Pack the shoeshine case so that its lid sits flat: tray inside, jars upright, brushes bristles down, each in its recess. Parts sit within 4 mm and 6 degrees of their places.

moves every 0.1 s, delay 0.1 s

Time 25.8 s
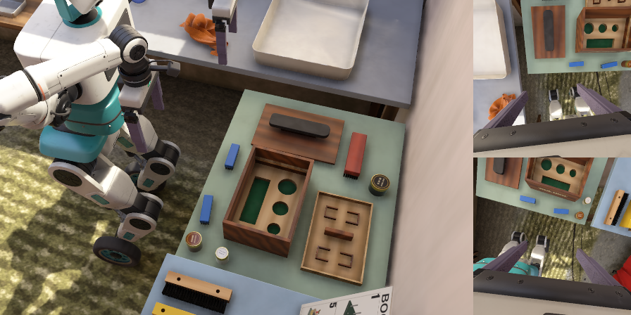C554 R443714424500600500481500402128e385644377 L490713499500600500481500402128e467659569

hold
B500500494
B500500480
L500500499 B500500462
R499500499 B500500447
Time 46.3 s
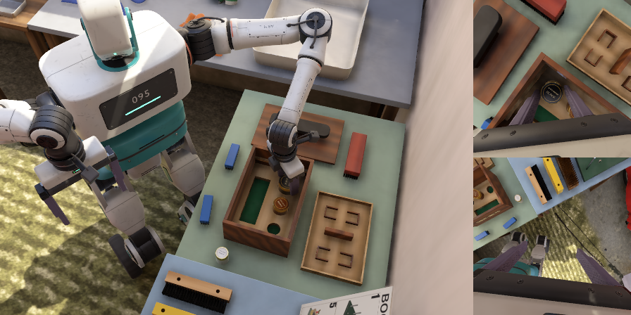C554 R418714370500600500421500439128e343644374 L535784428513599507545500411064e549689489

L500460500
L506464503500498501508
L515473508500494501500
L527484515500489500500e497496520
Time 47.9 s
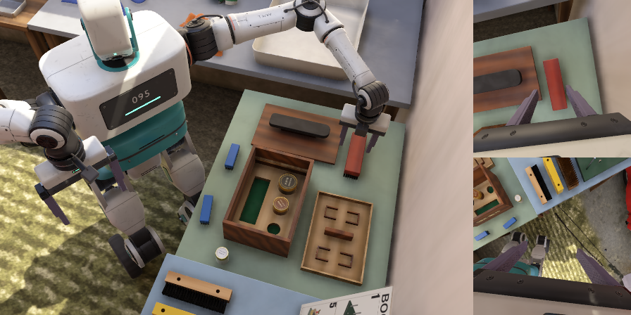C554 R418714370500600500421500439128e343644374 L588777457504599514594501467072e547692509

L504510502
L501505500500499499500
L500502500
L500500500500500500500
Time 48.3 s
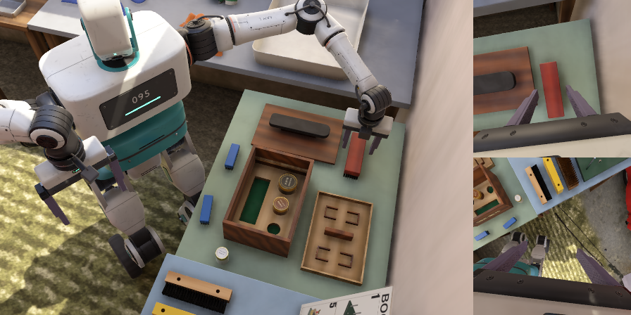C554 R418714370500600500421500439128e343644374 L591782458505599514596500470072e547693508

L500500500
hold
L500502500
L500507500
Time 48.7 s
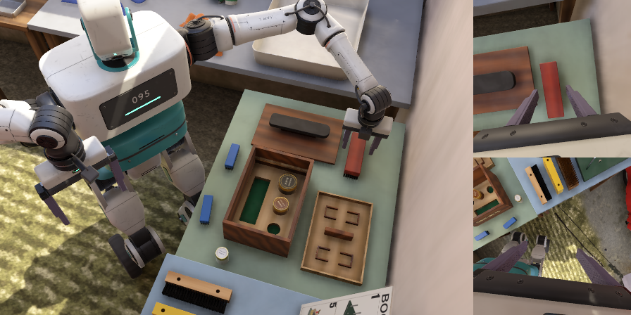C554 R418714370500600500421500439128e343644374 L591782458504599514595500470072e547693508

L500510500
L500511500
L500511500
L500509500499500500500
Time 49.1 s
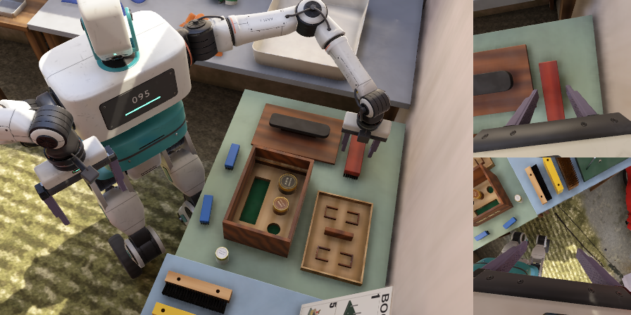C554 R418714370500600500421500439128e343644374 L591786458504599514595500470072e547694507

L500507500499500500460
L500506500500500500460
L500505500500500500460
L500502500500500500460
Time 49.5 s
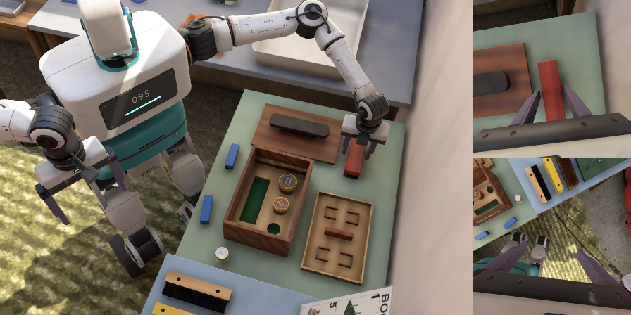C554 R418714370500600500421500439128e343644374 L591789458504599514595500470051e548695506

L500501500500500500490
L500501500500500500490
L500501500500500500490
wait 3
L500495500
L499488500
L496476498
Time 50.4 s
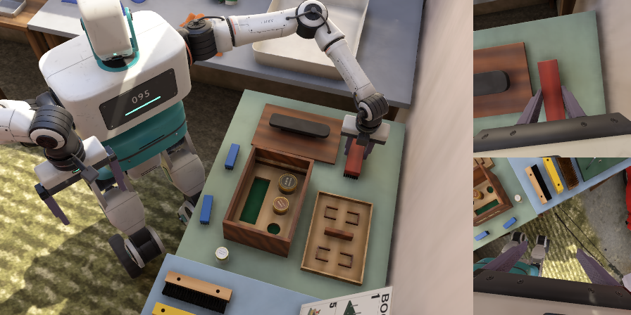C554 R418715370500600500421500439128e343644374 L591789458504599514595500470047e548695506

L490465495
L480458489
L469456483
L459461479501501501500
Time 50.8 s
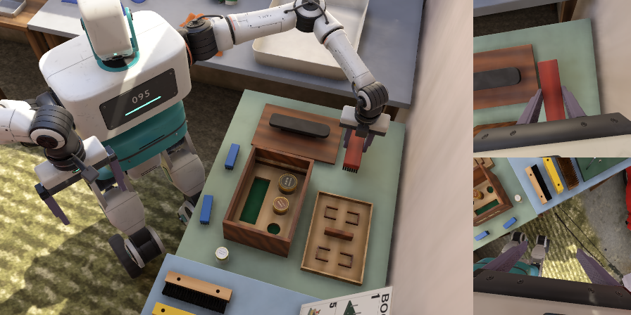C554 R418714370500600500421500439128e343644374 L584773455505599514595500470047e546691511

L452467476
L448473473501500502500
L445479472e502487483
L444484471500500502500e502485478
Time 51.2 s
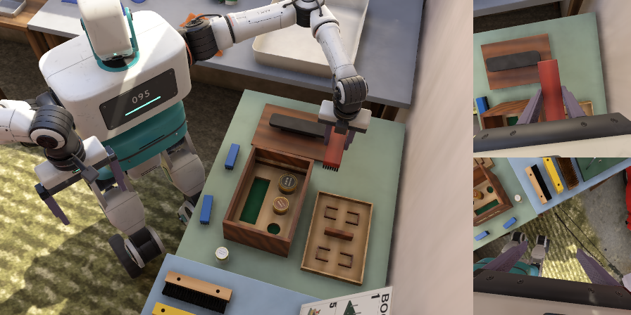C554 R418714370500600500421500439128e343644374 L567760446504599514595501470047e546688509

L443488471500501502500e501484474
L442492470500501502500
L442495470500500502500
L443498471500500502500
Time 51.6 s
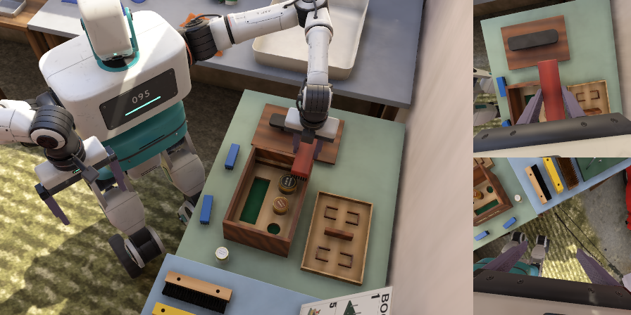C554 R418715370500600500421500439128e343644374 L539754431503599515595502469047e547680494

L445502472e496489458
L451505475500501502500e494491460
L459508479e494495466
L471511485
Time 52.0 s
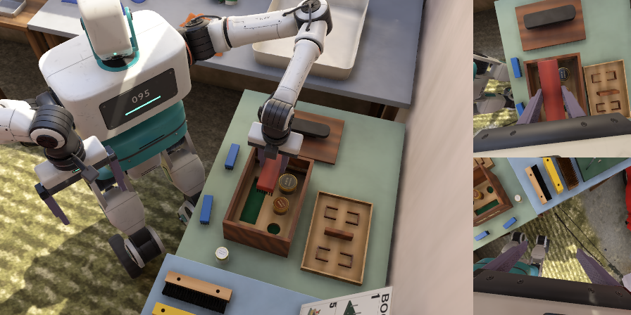C554 R418714370500600500421500439128e343644374 L519755421502599516595503468047e545677480

L482511490
L491510495
L497507498
L499504500
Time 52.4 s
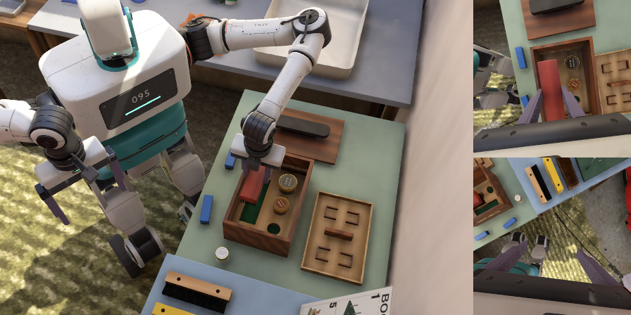C554 R418715370500600500421500439128e343644374 L510759417501599515595504468047e544677472

hold
hold
hold
L502501499500500501500
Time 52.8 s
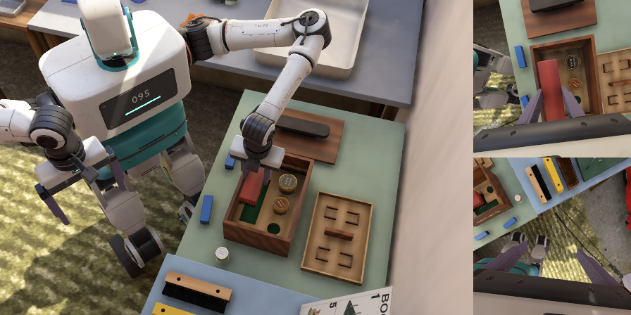C554 R418714370500600500421500439128e343644374 L510761417500599515595505468047e544678471

L502503499499500501500
L502509500
L501516500
L500525500
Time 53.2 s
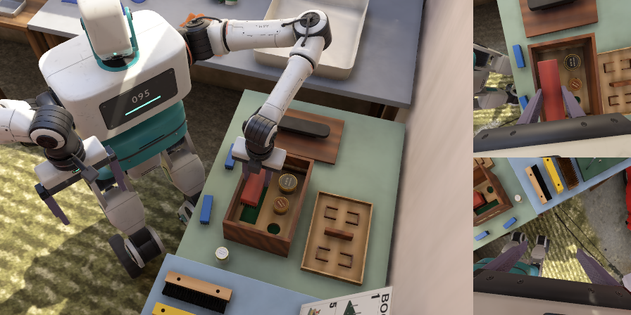C554 R418714370500600500421500439128e343644374 L511763417500599514595505468047e544679472

L499532500
L499533500
L500530499e500510493
L500523500
